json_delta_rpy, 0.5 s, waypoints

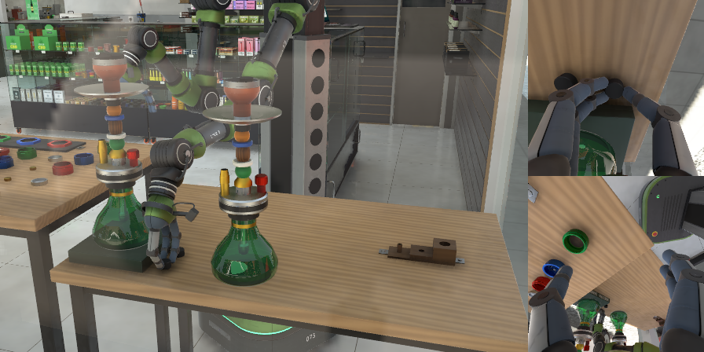R 466 -123 942, 2 17 -98, -100 9 0, 126, tips 0 -72 145, 12 71 146, -12 71 147. L 702 468 724, 0 1 -100, 83 55 0, 18, tips 0 17 145, 12 -19 146, -12 -17 147. Base. Camera 1227 1457 1277, -61 -73 -31, -77 64 0

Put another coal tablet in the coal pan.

{"right": {"position": {"x": 0.4, "y": 0.6, "z": 0.3}, "rotation": {"roll": 0.1, "pitch": 0.1, "yaw": 0.0}, "thumb": {"thumb_x": 0.0, "thumb_y": 0.0, "thumb_z": -0.2}, "index": {"index_x": 0.0, "index_y": -0.1, "index_z": 0.0}}, "left": {"position": {"x": -42.5, "y": -38.3, "z": 63.1}, "rotation": {"roll": -0.1, "pitch": 0.1, "yaw": 0.6}, "grip": 0.03, "thumb": {"thumb_x": 0.0, "thumb_y": -9.1, "thumb_z": -2.7}, "index": {"index_x": 0.0, "index_y": 7.0, "index_z": -2.0}, "middle": {"middle_x": 0.0, "middle_y": 8.0, "middle_z": -3.0}}, "base": {"forward": 0.0, "left": 0.5, "turn_left": 0.0}}
